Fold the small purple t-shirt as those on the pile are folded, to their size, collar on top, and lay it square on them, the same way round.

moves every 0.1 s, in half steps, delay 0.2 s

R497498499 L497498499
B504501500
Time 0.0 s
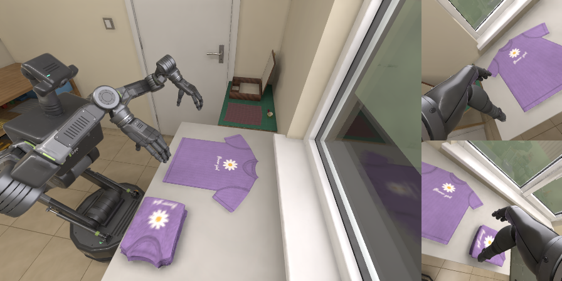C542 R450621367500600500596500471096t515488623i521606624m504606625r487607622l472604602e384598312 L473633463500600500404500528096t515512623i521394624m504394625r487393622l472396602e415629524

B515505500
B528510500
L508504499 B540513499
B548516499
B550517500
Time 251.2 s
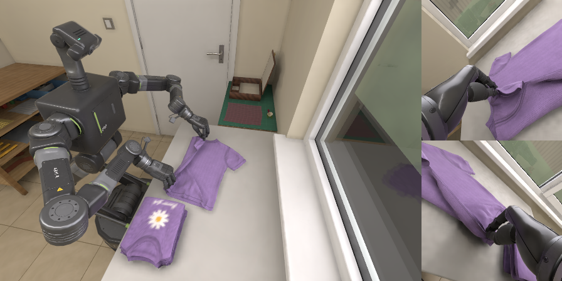C542 R455678376513599497597486480000t515541625i521551626m507552626r488547622l473549609e408621306 L492673444523597492409524533000t515455625i523445627m502451625r488453622l473451609e440636534

L503508497
L500500500499500498500
hold
hold
hold
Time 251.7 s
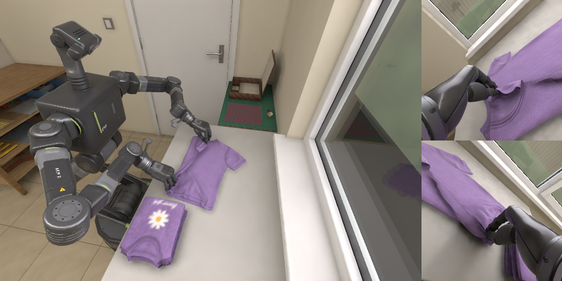C542 R456679376516599497596484479000t515541625i521551626m507552626r488547622l473549609e409622306 L494676444526596491409527533000t515455625i523445627m502451625r488453622l473451609e440638533

hold
R497496499501498502500 L494490501501500502500
R496494502 L488482503
R495492502501498502500 L481472506502500504500
R493490505502496504500 L473466508503500507500
R493488505502496505500 L465462509505500511500
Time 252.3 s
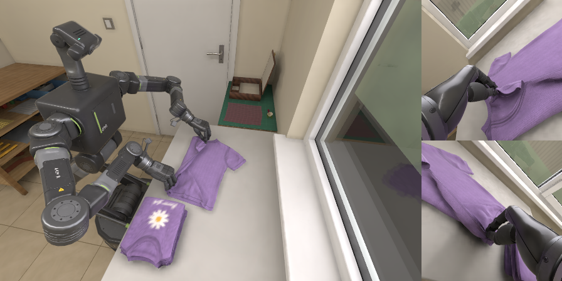C542 R456678376515599497597485480000t515541625i521551626m507552626r488547622l473549609e408621306 L492674444525597491409526533000t515455625i523445627m502451625r488453622l473451609e440636534

R493490505501496506500 L460462513505500511500
R492490506501496508500 L454466516504500514500
R491490509501496508500 L452472515504500514500
R491492509502496510500 L447476514505500515500e501476508
R490494507502496510500 L446480517506500515500e500476509
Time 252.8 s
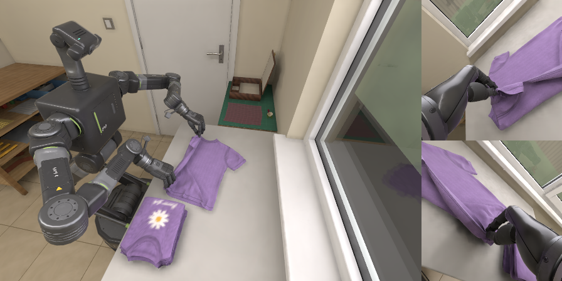C542 R454676378509600499598491484000t515541625i521551626m507552626r488547622l473549609e408619305 L482665447514599495407515533000t515455625i523445627m502451625r488453622l473451609e440631536

R492494506502496510500 L445488518507500516500e498482510
R492496508501496508500 L446496517507500516500
R493500510501496508500 L446508517507500516500
R492500508501498508500 L446518517505500515500
R494500507501498508500 L453524517505500515500
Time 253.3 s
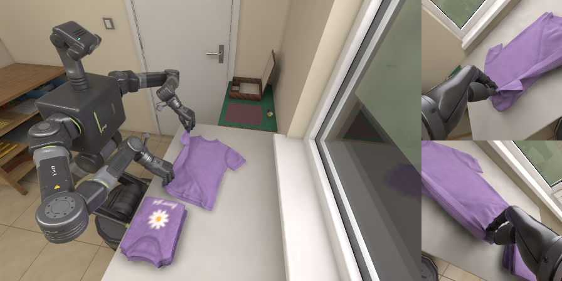C542 R452675380500600501599500487000t515541625i521551626m507552626r488547622l473549609e409617306 L467662452500600500406500534000t515455625i523445627m502451625r488453622l473451609e439627539

R496502506501498506500 L458528514506500515500
R496504506501500506500 L464536514506500515500
R495506504501500506500 L469542514506500513500
R496506502500500504500 L474542511503500512500
R496506502 L480540509504500509500
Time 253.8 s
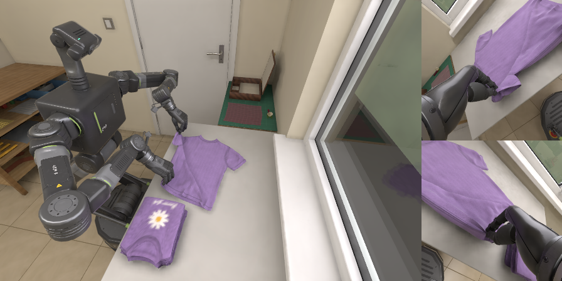C542 R450676382493600501599507488000t515541625i521551626m507553626r488547622l473549609e411617307 L456671456487599505407486533000t515455625i523445627m502451625r488453622l473451609e436630541

R496504502 L487534506502500505500
R496502502501500502500 L491524504502500504500
L495512502
L498502501
hold
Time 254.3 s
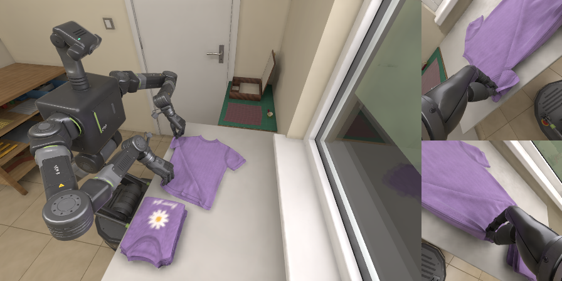C542 R450678382491600501599509489000t515541625i521551626m507553626r488547622l473549609e411618307 L451680458480598507408479533000t515455625i523445627m502451625r488453622l473451609e434633542

hold
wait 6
Lt506458475i495528486m503511494r500498500l499499500
Lt503480489i497511495m502501497r499490501l498492501
Lt500510499i498493499m501486500r499481501l498481501
Lt498524500i499485498m499482500r500479501l500478500
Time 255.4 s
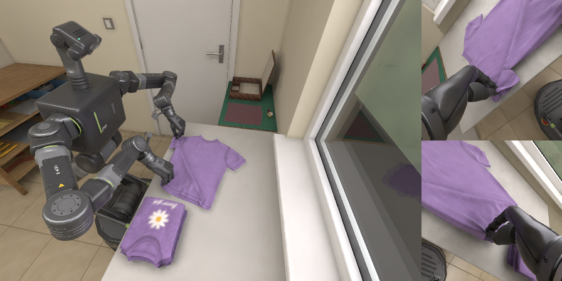C542 R450678382491600501599509489000t515541625i521551626m507553626r488547622l473549609e411618307 L452680458480598507408479533000t516454625i523445627m504450626r488452622l472450609e434633542

Lt499527500i499483498m500483500r501487499l501485499
Li499487499m500487500r501492499l501493499
Lt500506500i499496500m500494500l501497499
Li500501500m500498500
Lt500498500
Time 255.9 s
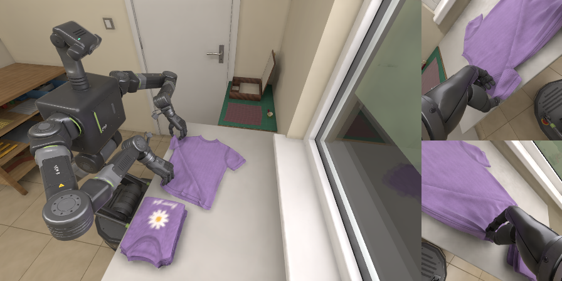C542 R450678382491600501599509489000t515541625i521551626m507553626r488547622l473549609e411618307 L452680458480598507408479533037t515480624i521427625m504429625r488430622l472428610e434633542

Ll500499500
Lt500499500
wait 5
L498492501
L500478500499502498500
L503462501
L504454500498502496500e507474501
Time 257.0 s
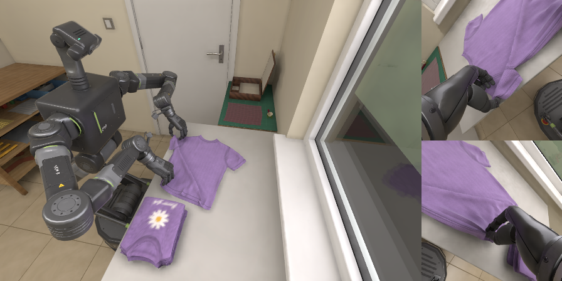C542 R450678382491600501599509489000t515541625i521551626m507553626r488547622l473549609e411618307 L452679458480598507408479533034t515478624i521428625m504428625r488428622l472426609e434632542

L517456495
L536468488498500495500
L557476481497502493500
L578482474496502491500
L589486469496502491500
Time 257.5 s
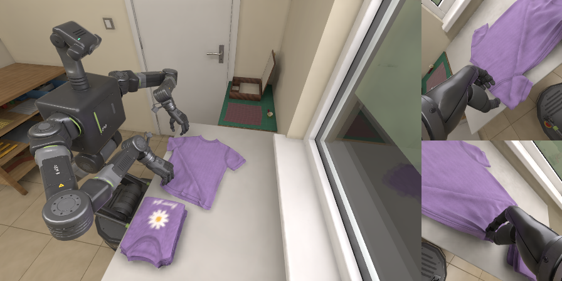C542 R450678382491600501599509489000t515541625i521551626m507553626r488547622l473549609e411618307 L458669457485599506407483534034t515478624i521428625m504428625r488428622l472426609e437628540

L595490467496500491500
L593492468496500491500e530500465
Re503494501 L587496470496502491500e528498464
L585502469499502492500e527504462
L584506467499500492500e525508458
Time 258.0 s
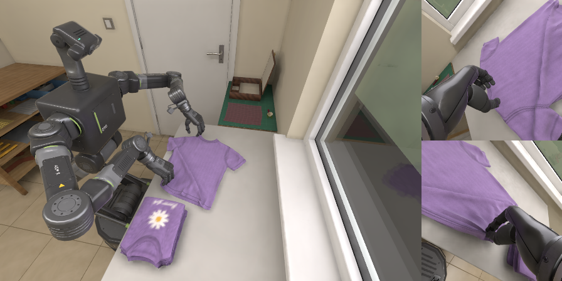C542 R450678382491600501599509489000t515541625i521551626m507553626r488547622l473549609e411617307 L483667449492600503407491536034t515478624i521428625m504428625r488428622l472426609e445628531

L586512467496500491500e524510456
L584516467496502491500e523510457
L578522470497502493500
L569524474498500495500
L557532479498500495500
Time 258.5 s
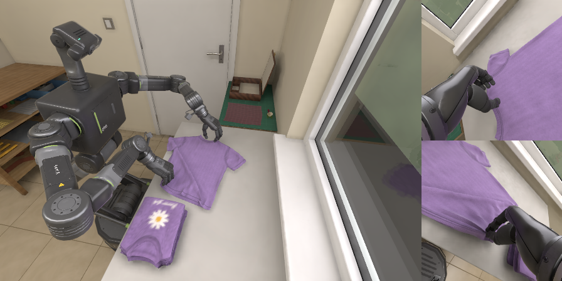C542 R450678382491600501599509489000t515541625i521551626m507553626r488547622l473549609e411617307 L506670440497600501407497538034t515478624i521428625m504428625r488428622l472426609e452631519

L541538484
L526540491
L517536495
L507526497
L502512499
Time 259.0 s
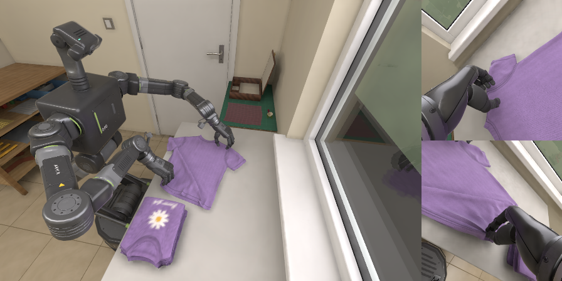C542 R450678382491600501599509489000t515541625i521551626m507553626r488547622l473549609e411617307 L519680435500600500407500538034t515478624i521428625m504428625r488428622l472426609e454635512

hold
hold
hold
L498504501
L496512502502500499500
L496516502
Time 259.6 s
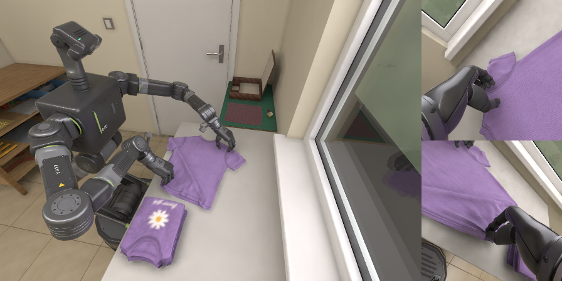C542 R450678382491600502599509489000t515541625i521551626m507553626r488547622l473549609e411617307 L519682435500600499407500538034t515478624i521428625m504428625r488428622l472426609e454636512

L498516501
L498512501
L498506501
L498508501501500502500
hold
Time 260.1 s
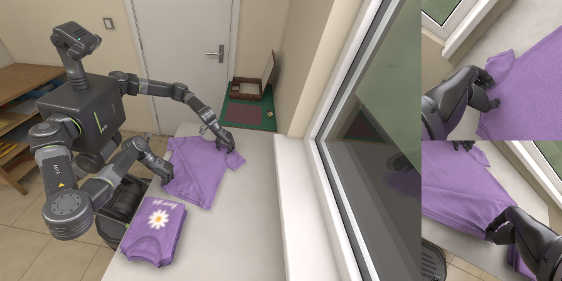C542 R450678382491600502599509489000t515541625i521551626m507553626r488547622l473549609e411617307 L519686435501600500407501538034t515478624i521428625m504429625r488428622l472426609e453638511

L498506501i500500501
Lm501500501
hold
Lt500499500
hold
L497506503m500499500
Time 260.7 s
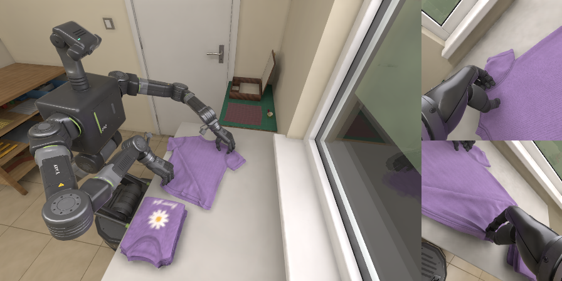C542 R450678382491600502599509489000t515541625i521551626m507553626r488547622l473549609e411617307 L519686435500600500407500538034t515478624i521430626m505429625r488428622l472426609e454637511

L500506504i500498500
L505506507t500499500
L511504510
L516504512m499498501
L519504513
L519504513i499498500
L520504515
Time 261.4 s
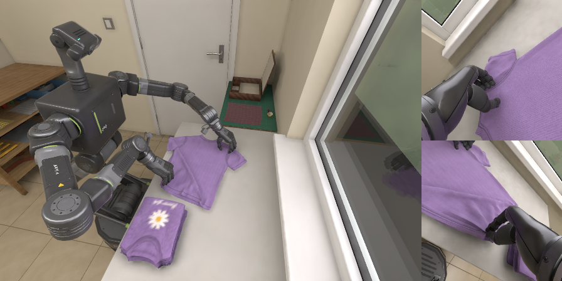C542 R450678382491600502599509489000t515541625i521551626m507553626r488547622l473549609e411617307 L522686437500600500407500538034t515478624i521429625m504429625r488428622l472426609e454637510

L522504514500498500500
L522504516
L520504515
L517504514t499499500
L515504513i501499500
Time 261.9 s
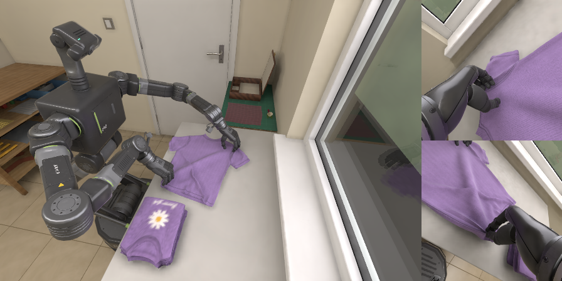C542 R450678382491600502599509489000t515541625i521551626m507553626r488547622l473549609e411617307 L528686440500600500407500537034t515478624i520428625m504429625r488428622l472426609e455636509

L511504510
L508504508
hold
Li500499501
hold
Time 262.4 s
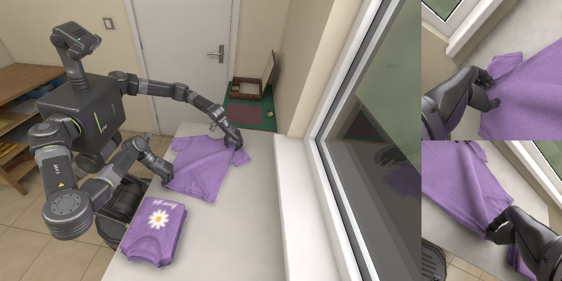C542 R450678382491600502599509489000t515541625i521551626m507553626r488547622l473549609e411617307 L531686441500600500407500537034t516478625i521428625m504429625r488428622l472426609e455636509

Lt498499500
Lm501498500
Li500499500
R501498502 L501504506
R504498505 L503504507
R507498510499502498500 L506504513
R508500514 L508504514m499499500
R511500515499502498500 L510504517
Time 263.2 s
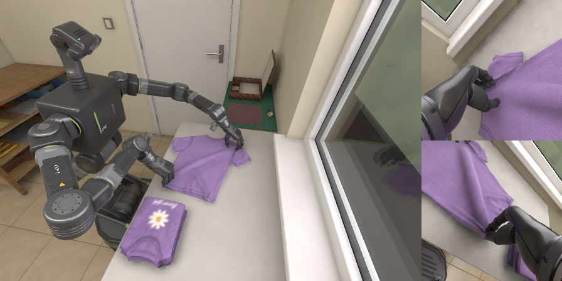C542 R451678383491600502599509488000t515541625i521551626m507553626r488547622l473549609e413617308 L532686442500600500407500537034t515478625i521429626m505428625r488428622l472426609e455636509

R514500516499502498500 L510504517i499499500m499500501
R514500516499502498500 L511504519502498499500t499500499
R512500517499502498500 L513504519
R512500517499502498500 L513504520
R512500517499502498500 L511504519t499500500
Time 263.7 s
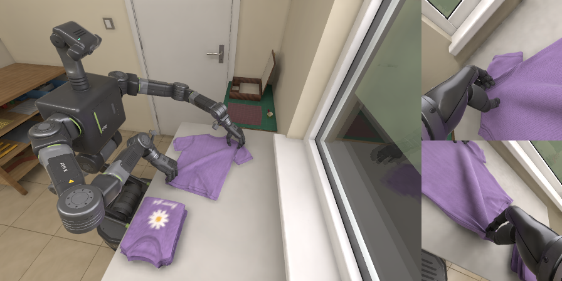C542 R454678387493600501599507486000t515541625i521551626m507553626r488547622l473549609e418618313 L535686446500600500407500537034t515477624i521429625m504429625r488428622l472426609e455636509

R513500514499502498500 L510504517501498502500
R510500513499502498500 L509504516
R509500509 L506504513i500498500
R505498507499500498500 L504504509
R502498504
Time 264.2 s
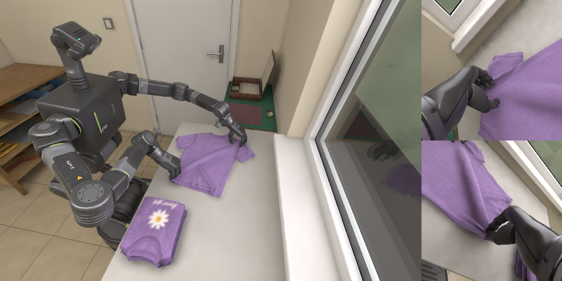C542 R458679391494600501599506485000t515541625i521551626m507553626r488547622l473549609e422619317 L538686449500600500407500536034t514478624i521429625m504429625r488428622l472426609e455635509

Lt500500501i501499500m500498500
hold
hold
L496488502500502500500t500495500i500504500m500506500r500505500l500505500
L494474501500504500500t500494499i500510500m500510500
L493460494500506500500t500494499m500505500r500505500l500505500
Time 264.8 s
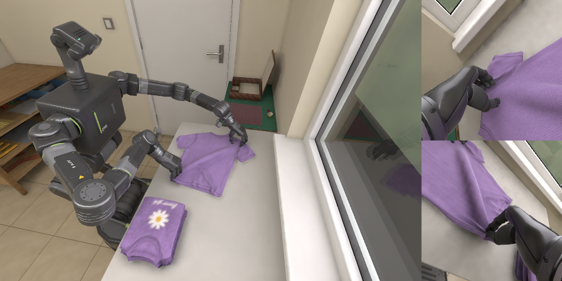C542 R458679391495600500599505485000t515541625i521551626m507553626r488547622l473549609e422619317 L538685450500600500407500536033t515477625i521429625m504429625r488429622l472427609e455635509

L489454485500508500500t500495500i500504500m500505500r500505500l500505500
L483456466500510500500i500502500r500505500l500505500
L478464446500512500500t500497500
L473472424500514500500t501486496i499509498m500504499e513486466
L470476413500514500500t500499500i500501500m500501500e516486456
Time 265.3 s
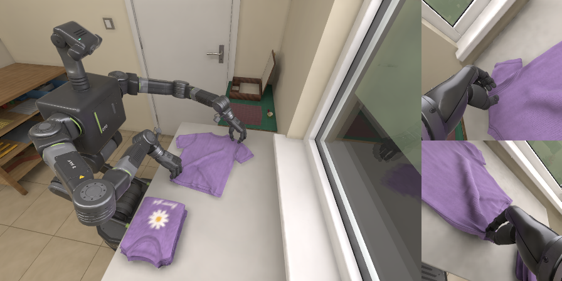C542 R458679391495600500599505485000t515541625i521551626m507553626r488547622l473549609e422619317 L535675443500600500410500544016t515469624i521438625m504438625r488437622l472435609e457631508

L466478403500514500500t501490497i499505499m500503499e516490447
L466486403500514500500t500506502i500496501m500499500
L468490407500514500500
L468496413500512500500m500498501
L466500419500510500500
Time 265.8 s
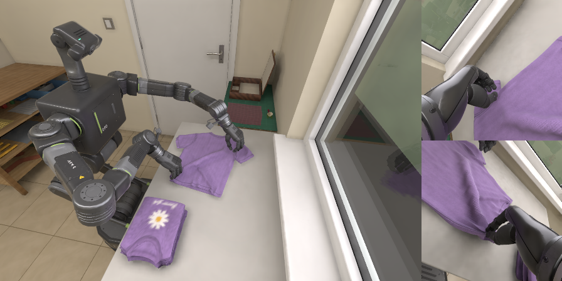C542 R458679391495600500599505485000t515541625i521551626m507553626r488547622l473549609e422619317 L528671418500600500416499555010t515465624i521440625m504439625r488438622l472436609e460629494

L467502421499510498500
L467506421499512498500
L468510422500510500500e499498444
L469510430500508500500
L473510438500508500500
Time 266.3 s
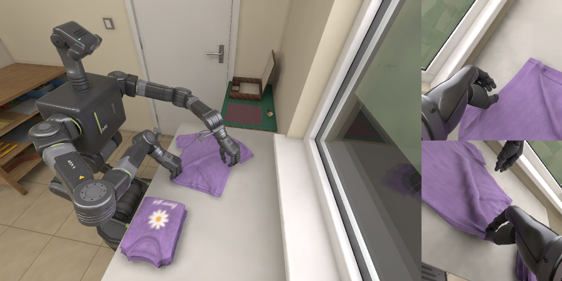C542 R458679391495600500599505485000t515541625i521551626m507553626r488547622l473549609e422619317 L520672398500600501422500563014t515468624i521439625m504438626r488438622l472436609e461630482

L479510457500506500500
L484506470
L492502486497502499500
hold
hold
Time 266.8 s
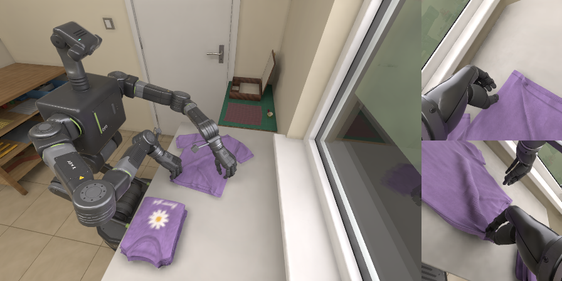C542 R458679391495600500599505485000t515541625i521551626m507553626r488547622l473549609e422619317 L515675385500600501425499567014t515468624i521439625m504438626r488438622l472436609e460631471

L499498503500500500500
hold
L498498501
L497500497
L493502494
L491508489500498500500
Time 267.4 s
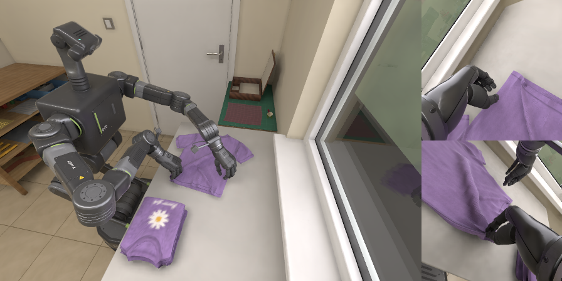C542 R458679391495600500599505485000t515541625i521551626m507553626r488547622l473549609e422619317 L515675384500600500426500567014t515468624i521439625m504438626r488438622l472436609e460631470

L489512485
L487516481500498500500
L487516480500496500500
L487514480
L488514483
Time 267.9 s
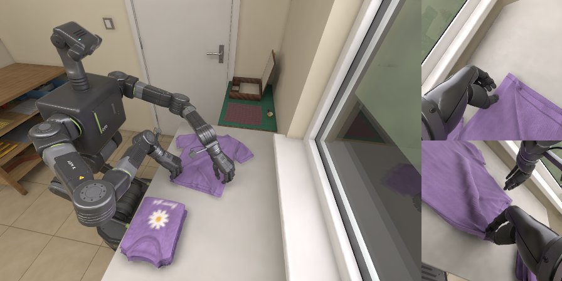C542 R458679391495600500599505485000t515541625i521551626m507553626r488547622l473549609e422619317 L512679380500600500424499565014t515468624i521439625m504438626r488438622l472436609e459633466

L493510488499498498500
L493506490
hold
hold
hold
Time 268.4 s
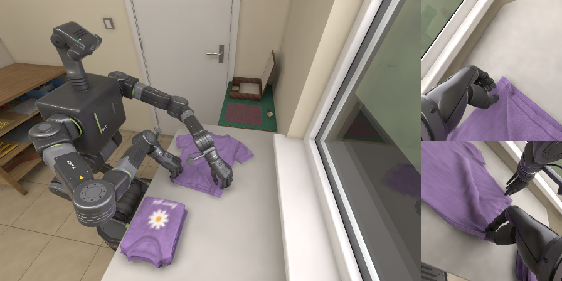C542 R458679391495600500599505485000t515541625i521551626m507553626r488547622l473549609e422619317 L511682376500600500423500564014t515468624i521439625m504438626r488438622l472436609e458634463

hold
L497498503
L498498505
hold
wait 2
L498500501
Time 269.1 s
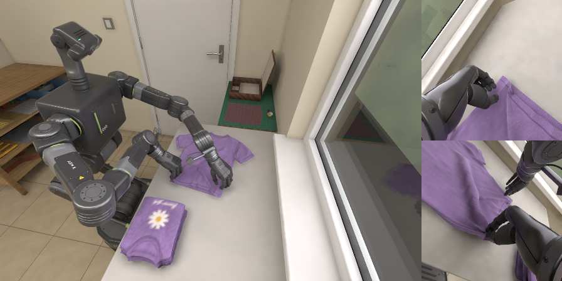C542 R458679391495600500599505485000t515541625i521551626m507553626r488547622l473549609e422619317 L511682377500600500423500564014t515468624i521439625m504438626r488438622l472436609e458634464

L498508501
L498514501
L498516501
L498512501
L498508501
hold
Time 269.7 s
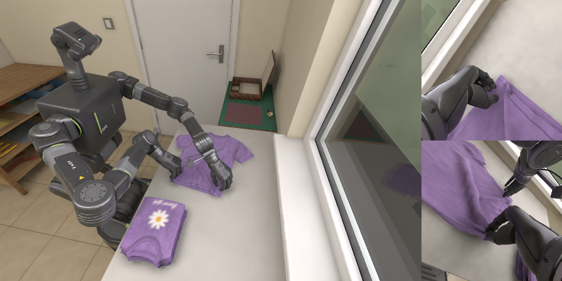C542 R458679391495600500599505485000t515541625i521551626m507553626r488547622l473549609e422619317 L511686376500600500423500564014t515468624i521439625m504439625r488438622l472436609e457636463

hold
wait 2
L499506503m500499500
L503504501
L506504499501498502500
L512504497i501499501
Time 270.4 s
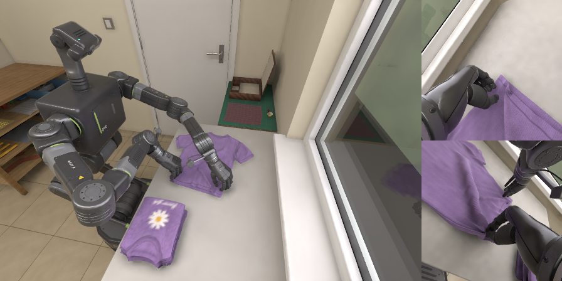C542 R458679391495600500599505485000t515541625i521551626m507553626r488547622l473549609e422619317 L511686376500600500423500564014t515468624i521439625m504439625r488438622l472436609e457636462

L514504498500498500500t499500500i501498501
L517504499
L519504498500496500500i500497501
R499498503 L521504497
L520504496500496500500t500499500
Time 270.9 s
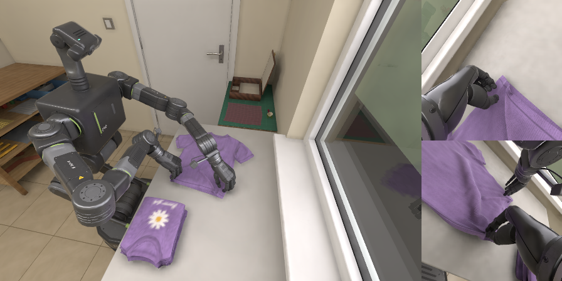C542 R458679391495600500599505485000t515541625i521551626m507553626r488547622l473549609e422619317 L515686375499600500422499563014t515469625i522440625m504439625r488438622l472436609e456634457

L521504497i500496501
L521504497500498500500t500498499
L519504498500496500500m500499501
L513502501
L512502501t499497499i500495501
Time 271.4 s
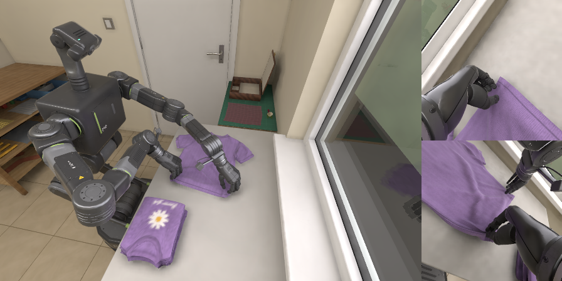C542 R458679391495600500599505485000t515541625i521551626m507553626r488547622l473549609e422619317 L521686373499600500420499561015t515469624i521440625m504438625r488438622l472436609e454631450

hold
Li499494501
Lt500499500
Li500495501m500499500
Lt500500501
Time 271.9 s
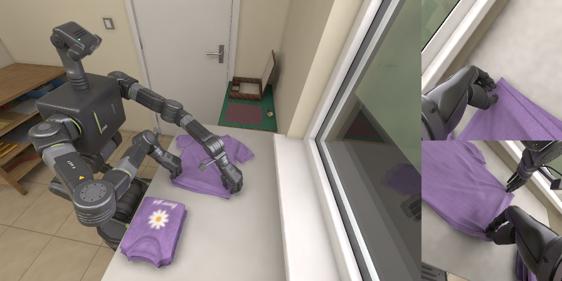C542 R458679391495600500599505485000t515541625i521551626m507553626r488547622l473549609e422619317 L522686373499600500420499560013t515467624i520438625m504438626r488438622l472436609e453630447

hold
L499500503t500505501i500492501m500495500r500496500l500496500
L498486505t500512500i500486500m500490499r500491500l500491500
L497470508t500514500i500485500m500492500r500491500e511482519
L496456515499498498500t500509500i500495500e522472536
L491450524t500502500i500503500
L485454541500498500500t500498500
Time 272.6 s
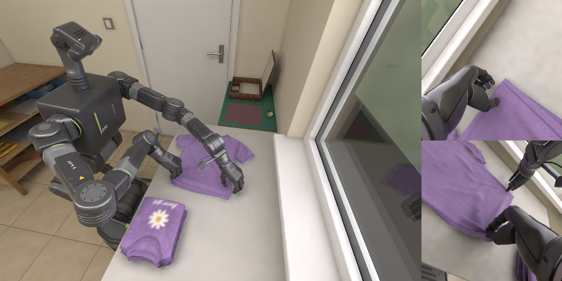C542 R458679391495600500599505485000t515541625i521551626m507553626r488547622l473549609e422619317 L522681374500600500420500560038t515479625i521423626m504429625r488429622l472427609e455627452

L481456556501496502500i500504500
L478462573501494502500
L474466586501494502500
L471472594502494504500e512492602
L467474600502492504500
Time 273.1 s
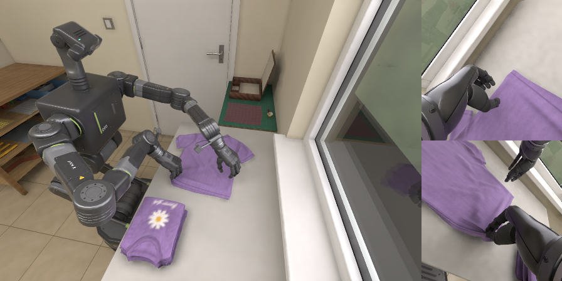C542 R458679391495600500599505485000t515541625i521551626m507553626r488547622l473549609e422619317 L517670389500600500417500556033t515477625i521429626m504429625r488428622l472427609e462625474

L466478600502492504500
L462486598502492504500
L462492591502492504500
L458494584502492504500
L454498579502492504500e479496577
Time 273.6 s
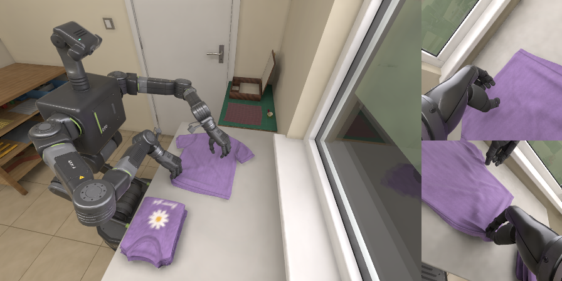C542 R458679391495600500599505485000t515541625i521551626m507553626r488547622l473549609e422619317 L509666412498600501414498551033t515477625i521429626m504429625r488428622l472427609e461624496

L452500576501494502500
L451500576501494502500
L445500574502492504500
L442500572502492504500
L439502570501492502500
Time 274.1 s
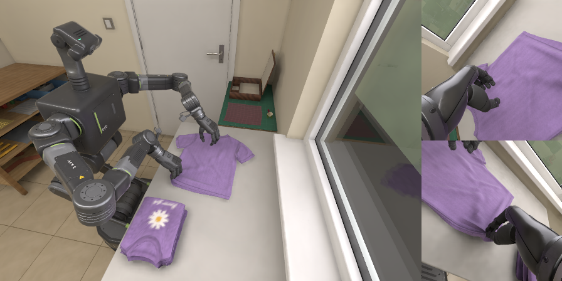C542 R458679391495600500599505485000t515541625i521551626m507553626r488547622l473549609e422619317 L494666435496600501410496544033t515477625i521429626m504429625r488428622l472427609e453625521

L438502567501492502500
L433502562501492502500
L432506554501492502500e456490554
L432510550503490501500
L435514542503490501500
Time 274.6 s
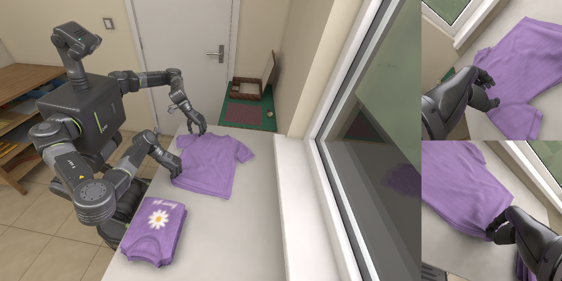C542 R458679391495600500599505485000t515541625i521551626m507553626r488547622l473549609e422619317 L477667452496600501407495537033t515477625i521429626m504429625r488428622l472427609e440624538

L442518532501492502500
L455516522500494500500
L470510516500496500500
L484504507
hold
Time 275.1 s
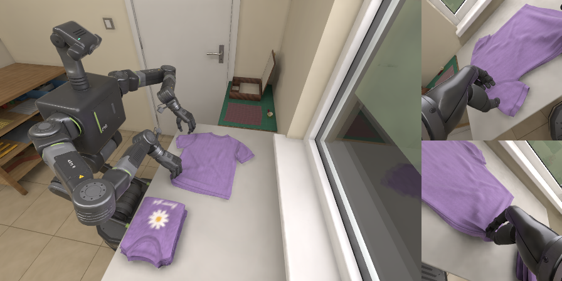C542 R458679391495600500599505485000t515541625i521551626m507553626r488547622l473549609e422619317 L464671460496600501405496531033t515477625i521429626m504429625r488428622l472427609e433624545

hold
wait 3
L497498497
hold
L498498496
hold
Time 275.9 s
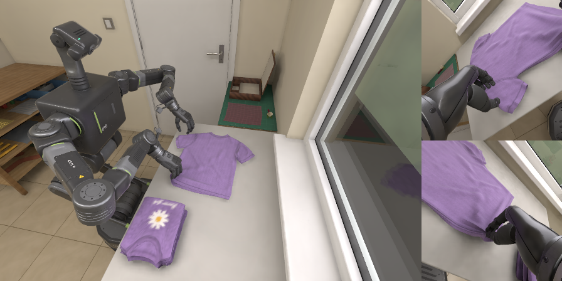C542 R458679391495600500599505485000t515541625i521551626m507553626r488547622l473549609e422619317 L463672460495600501405495530033t515477625i521429626m504429625r488428622l472427609e432624546

L497498499
hold
L493502503500502500500
L487504506500506500500
L482510508500508500500
L478514510500508500500
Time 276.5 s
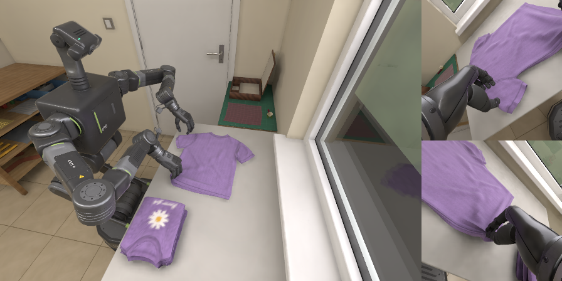C542 R458679391495600500599505485000t515541625i521551626m507553626r488547622l473549609e422619317 L462672460495600501405495531033t515477625i521429626m504429625r488428622l472427609e431624547

L480520509500506500500
L481524506500504500500
L486528504
L490526502500502500500
L494520501
